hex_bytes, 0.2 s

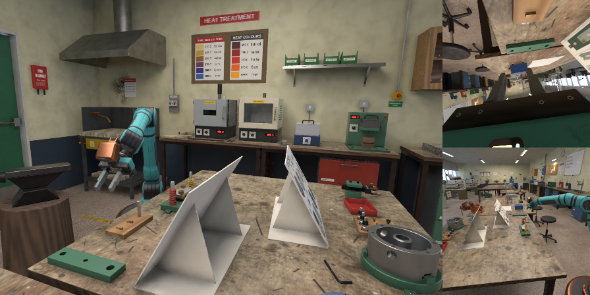R -394 285 833, -13 58 -80, 99 0 -16, 41. Base. Camera 445, 0 17 99, 100 -2 0

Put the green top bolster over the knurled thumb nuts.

8007FD804800800800A0AAB36D7861
